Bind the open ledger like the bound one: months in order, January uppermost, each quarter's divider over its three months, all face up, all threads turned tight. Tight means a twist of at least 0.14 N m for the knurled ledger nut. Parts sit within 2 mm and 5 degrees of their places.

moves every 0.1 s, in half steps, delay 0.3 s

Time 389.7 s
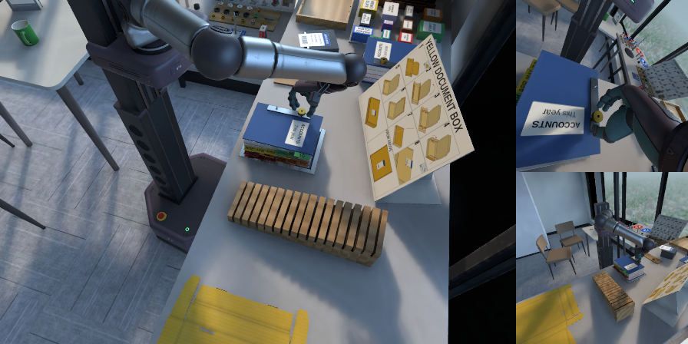C558 R530692430500600500426500567035t515521625i523571625m506571625r490540565l478540558e476607389

R507462556498406499500
R508468564500394500500
R508476566499386502500
R507484568499384502500e560460596
R509490569499384502500e555442609
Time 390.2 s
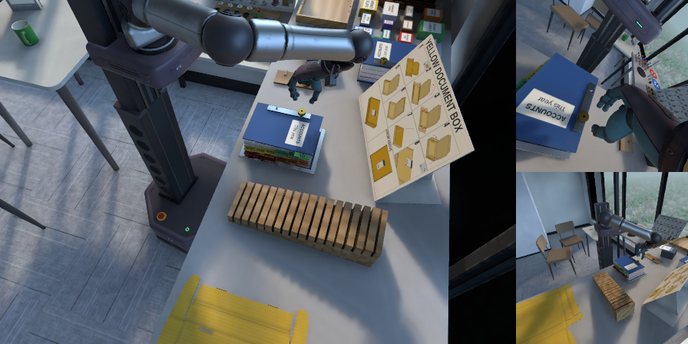C558 R532685437501600500407501537034t515522624i523571625m506571625r490540566l479539559e483603396

R509494569499384502500e545444603
R506498570500382500500
R507504568500382500500
R506508567500382500500
R506512567500382500500
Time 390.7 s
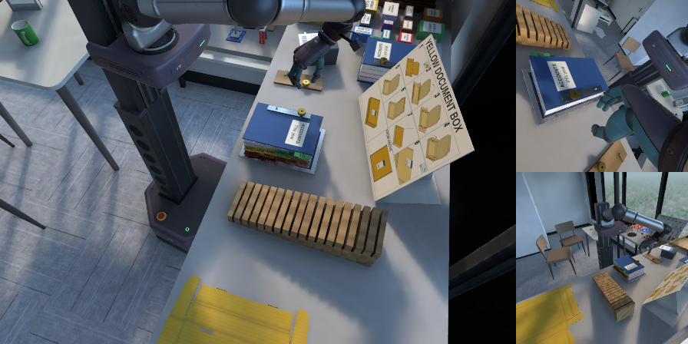C558 R534682450500600500409500459034t515522624i523571625m506571625r490540566l479539559e495595415

R506516567500382500500
R506520567500384500500
R505526564500384500500e506494528
R504530561500384500500e503496518
R504534559500382500500e500496507
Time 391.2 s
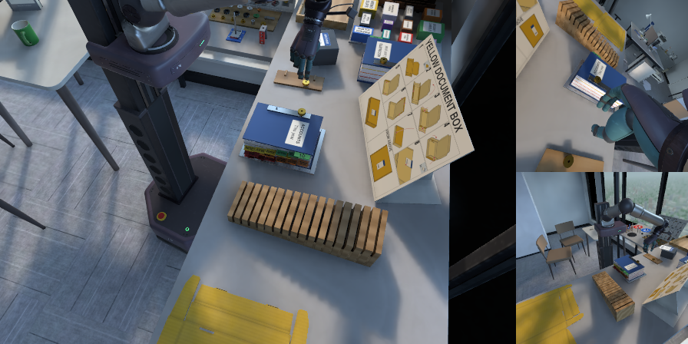C558 R536684464500600500468500405034t515522624i523571625m506571625r490540566l479539559e499590427

R504538554500382500500e498498499
R502548550500386500500e499504490
R500558545500392500500
R500564535501408498500
R499564528501430498500
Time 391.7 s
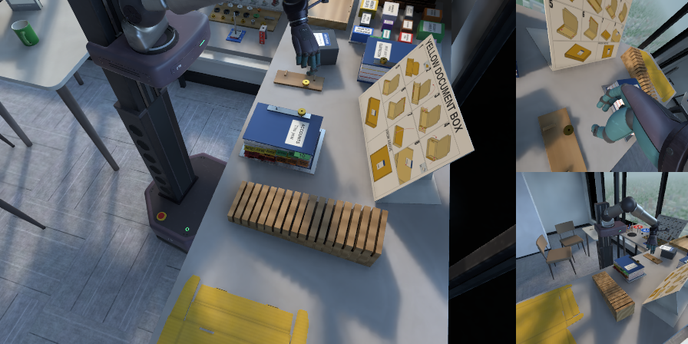C558 R538690476500600500548500412034t515522624i523571625m506571625r490540566l479539559e500589431

R497552517501454498500
hold
hold
hold
R498500499
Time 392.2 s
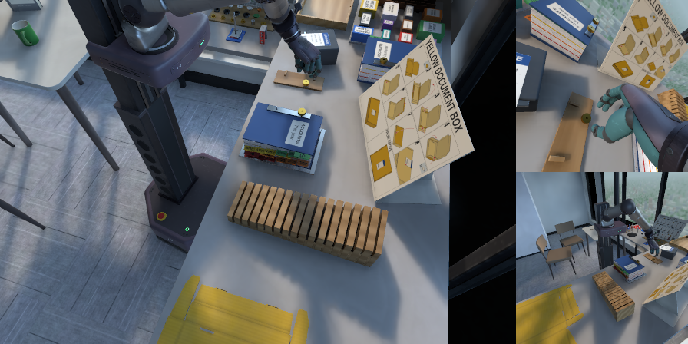C558 R538702484500600499589500455034t515522624i523571625m506571625r490540566l479539559e501592429

hold
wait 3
R499496497
hold
hold
hold
